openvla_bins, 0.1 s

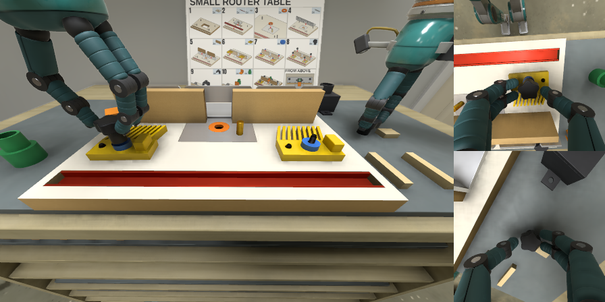R 283 -64 296, 0 79 62, 79 -38 49, 34, tips 0 -26 145, 12 25 147, -12 25 147. L -152 -43 192, 0 79 61, -99 -7 9, 35, tips 0 26 145, 12 -25 147, -12 -25 147. Base. Head 0 38. Camera 178, 0 -79 -62

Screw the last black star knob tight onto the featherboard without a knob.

128 128 128 128 128 128 70 128 128 128 128 128 128 128 128 128 128 129 128 128 128 128 70 128 128 128 128 128 128 128 128 128 128 128 128 128 128
